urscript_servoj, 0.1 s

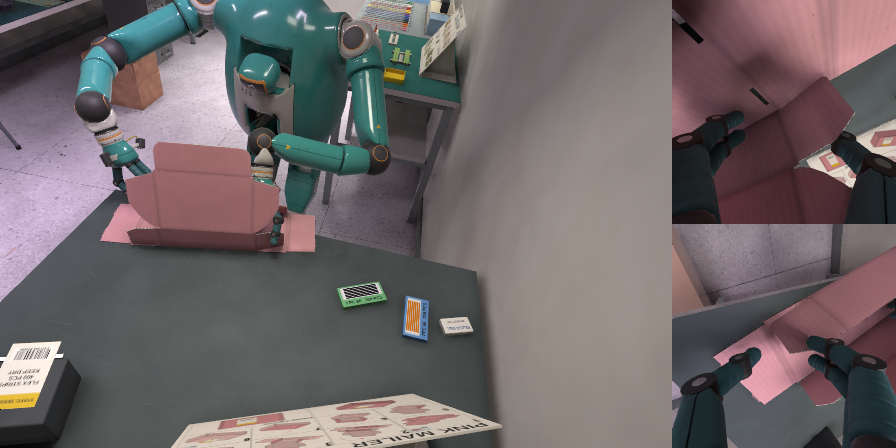R joints 58 48 -49 85 84 -70 -53, 523 -145 854, 10 43 -90, -6 90 42, 51, tips 0 -34 146, 12 33 146, -12 35 147. L joints 43 36 -46 109 15 -97 -44, 507 188 842, 56 23 -80, 7 94 32, 86, tips 0 52 145, 12 -51 147, -12 -51 146. Torso joints 487. Base. Camera 1112 539 1558, -71 -18 -68, -35 93 12
servoj([1.0064, 0.8443, -0.8631, 1.4862, 1.4628, -1.2250, -0.9247]) # right
rq_move(152) # right
set_thumb([0.000, -0.034, 0.146]) # right
set_index([0.012, 0.033, 0.146]) # right
set_middle([-0.012, 0.035, 0.147]) # right
servoj([0.7590, 0.6307, -0.8027, 1.9032, 0.2650, -1.6998, -0.7664]) # left
rq_move(80) # left
set_thumb([0.000, 0.052, 0.145]) # left
set_index([0.012, -0.051, 0.147]) # left
set_middle([-0.012, -0.051, 0.146]) # left
set_torso([0.487])
set_base([0.000, 0.000, 0.0000])

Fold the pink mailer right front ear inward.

servoj([1.0273, 0.8047, -0.8565, 1.3777, 1.5083, -1.2220, -1.3375]) # right
rq_move(153) # right
set_index([0.012, 0.033, 0.147]) # right
set_middle([-0.012, 0.033, 0.147]) # right
servoj([0.7609, 0.6261, -0.8223, 1.8901, 0.2595, -1.7056, -0.7741]) # left
rq_move(65) # left
set_thumb([0.000, 0.052, 0.146]) # left
set_index([0.012, -0.067, 0.145]) # left
set_middle([-0.012, -0.052, 0.146]) # left
set_torso([0.486])
set_base([0.000, 0.000, -0.0003])
